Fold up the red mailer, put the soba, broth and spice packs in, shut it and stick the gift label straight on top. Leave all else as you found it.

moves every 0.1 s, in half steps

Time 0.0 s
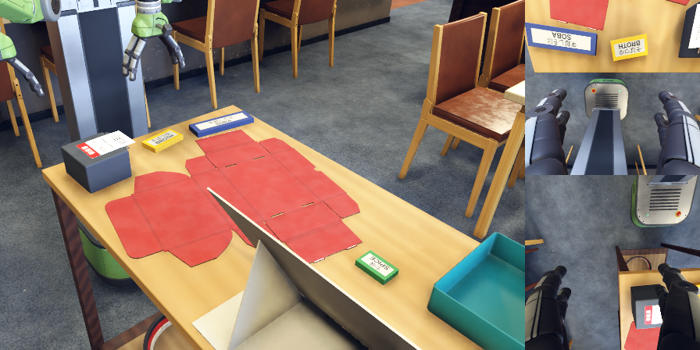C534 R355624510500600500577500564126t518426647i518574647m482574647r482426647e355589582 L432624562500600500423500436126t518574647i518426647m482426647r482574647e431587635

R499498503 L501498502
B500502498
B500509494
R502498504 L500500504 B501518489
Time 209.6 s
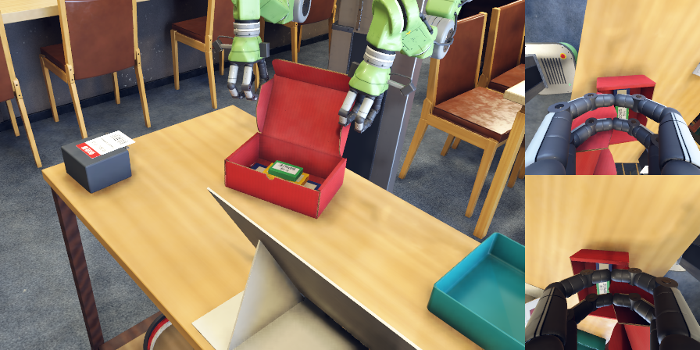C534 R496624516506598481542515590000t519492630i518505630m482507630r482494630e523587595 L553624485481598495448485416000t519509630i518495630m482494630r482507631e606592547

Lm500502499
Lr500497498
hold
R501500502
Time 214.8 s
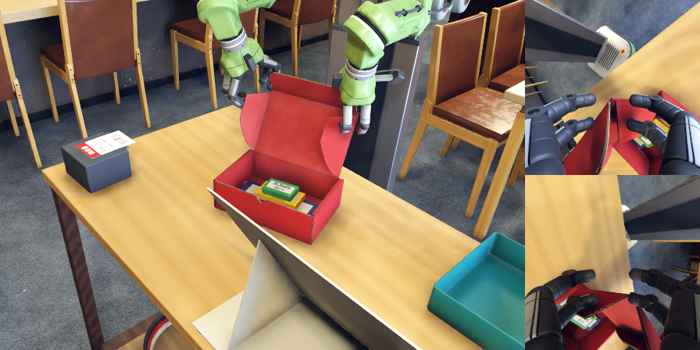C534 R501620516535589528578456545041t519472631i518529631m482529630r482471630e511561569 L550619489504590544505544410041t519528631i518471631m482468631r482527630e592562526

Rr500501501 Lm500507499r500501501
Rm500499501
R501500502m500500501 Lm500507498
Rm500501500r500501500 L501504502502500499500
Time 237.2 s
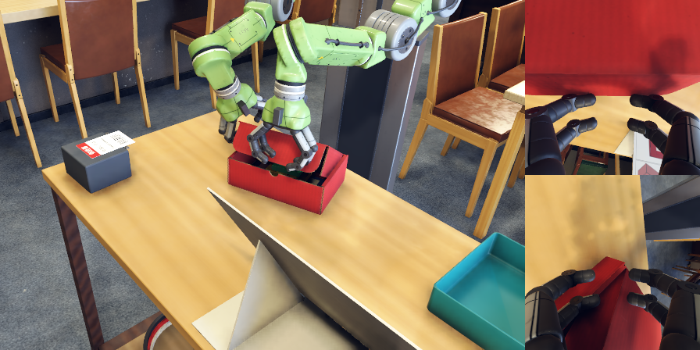C534 R499645515538588530577452542041t519471631i518528631m482527631r482475628e508577565 L514637466494599488588500452042t519529631i518471630m482472630r482529631e575584524

Rr500491505 L514524524502500499500
Rr500490505 L513518522504500498500
Rm500499499r500489506 L511512519
Rm500500499 L509508513i500500501
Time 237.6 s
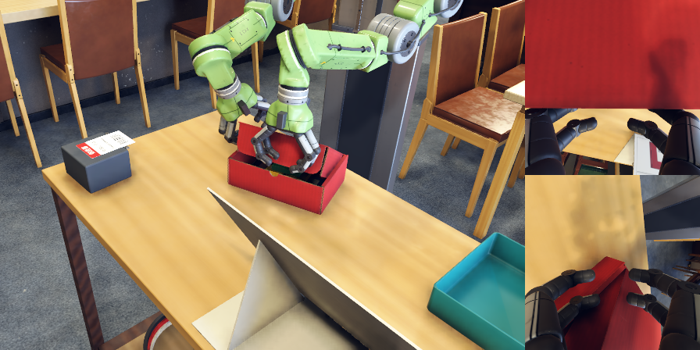C534 R499645515537588530577452542041t519471631i518528631m482526630r482475629e508577565 L516640470494599489588500452041t519529631i518471630m482472630r482529631e577587527

R504508503497500504500r500488506 L505510506502500499500t499500500
R504512503490498507500m500502500r500487506 L502516499504500498500
R504512503485498510500r500486506 L500524496505500497500
R504514503483498511500r500485506 L499528494507500496500
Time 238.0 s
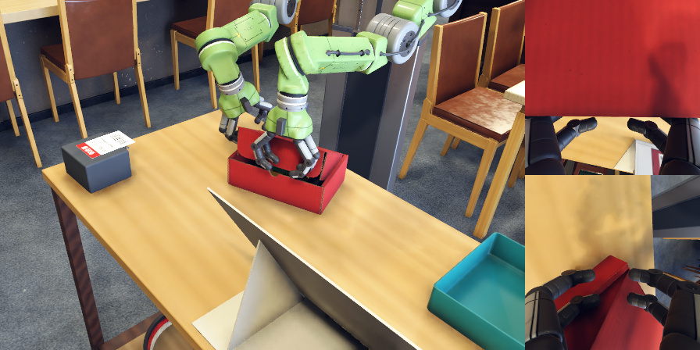C534 R499646515532592522580462546041t519471631i518528631m482528630r482475629e511581570 L516644470496600492588500453041t518529631i518471631m482472630r482529631e577587526

R504516503480498514500r500484506 L499524494507502496500
R504516503478498515500 L498516496504502498500i500501500
R504518503477500518500r500483506 L499508498
R504518503477500518500r500482506 L500498496t501500500
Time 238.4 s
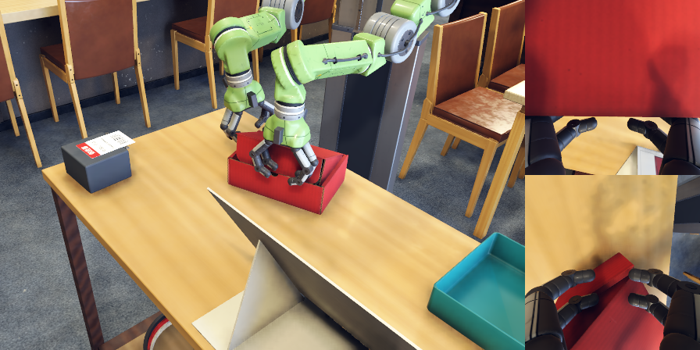C534 R499647515520598504583481552041t519471631i518528631m482528628r482472631e517587582 L515647469498600495588500453041t518529631i518471631m482472630r482529631e575586523

R504516503487500511500m500500502 L496468493496502502500
L497440495495502503500
R501516502m500501505 L502438517498500501500
Rr500490504 L509454542505500497500
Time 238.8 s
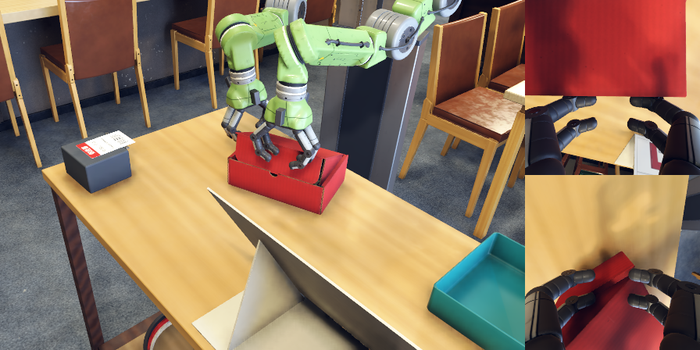C534 R499647515517598499583486553041t519471631i518528631m482529628r482467632e519590586 L516636471496600493588500452041t519529631i518472631m482472630r482529631e575584524

Rr500491503 L514476560511500495500
R501518502504500503500m500500506r500494502 L514498569513500494500i500497500
Rm500496506r500499501 L508508554510502493500i500492502
Rm500495504r500509497 L503500521503502496500
